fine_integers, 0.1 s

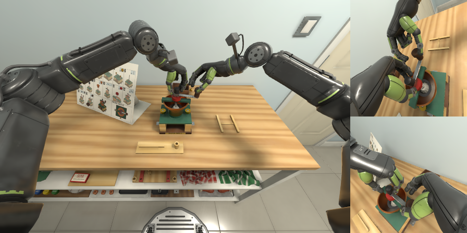R 540 -81 226, -22 60 -77, 94 34 0, 37, tips 15 21 124, 24 73 125, 6 73 126, -10 41 66, -22 39 59. L 531 -4 215, -1 1 -100, -63 78 2, 30, tips 16 -25 124, 23 -69 125, 6 -70 125, -10 -40 64, -22 -40 58. Base. Head 0 46. Camera 104 0 499, 70 0 -72, 0 -100 0
53960,-8083,22608,-14470,-20607,-5234,3683,1483,2080,12425,2351,7271,12537,594,7255,12551,-1001,4053,6603,-2166,3942,5924,53110,-387,21463,10414,-29549,-247,2956,1594,-2520,12430,2346,-6945,12502,574,-7006,12542,-993,-3953,6406,-2158,-3966,5766,0,0,0,14,7981

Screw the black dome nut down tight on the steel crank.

53987,-8129,22586,-14466,-20599,-5233,3632,1528,2125,12486,2397,7260,12536,591,7248,12555,-1003,4055,6583,-2106,3947,5858,53118,-671,21457,16312,-26708,-231,3015,1482,-2484,12453,2342,-7020,12502,603,-7007,12542,-993,-3952,6562,-2154,-3963,5936,-1,3,1,24,7979
